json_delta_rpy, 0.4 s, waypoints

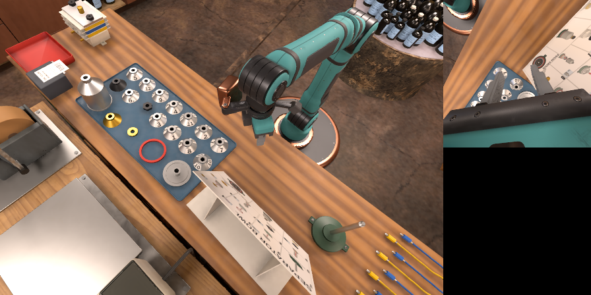R 637 155 287, -16 7 -98, 40 92 0, 50. Base. Camera 961 377 874, -31 -35 -88, -84 53 8

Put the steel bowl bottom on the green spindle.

{"arm": {"position": {"x": 61.2, "y": -70.9, "z": -74.3}, "rotation": {"roll": 4.0, "pitch": 10.4, "yaw": -26.7}}, "base": {"forward": -0.1, "left": -0.1, "turn_left": 0.0}}
